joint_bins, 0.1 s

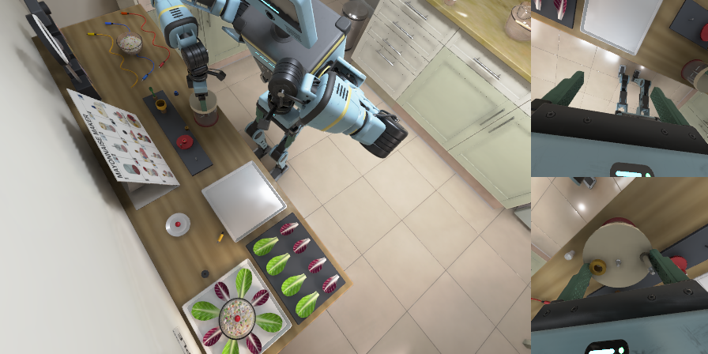R joints 151 35 -115 122 -69 73 112, 403 -135 981, 1 0 -100, 56 83 0, 95. L joints 158 48 -92 105 124 -109 62, 412 241 1183, 0 0 -100, 0 -100 0, 110. Torso joints 391. Base. Camera 774 469 1819, -34 -20 -92, -70 71 10

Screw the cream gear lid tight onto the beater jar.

131 127 125 128 129 126 166 197 128 128 128 128 128 128 128 255 128 128 128 128
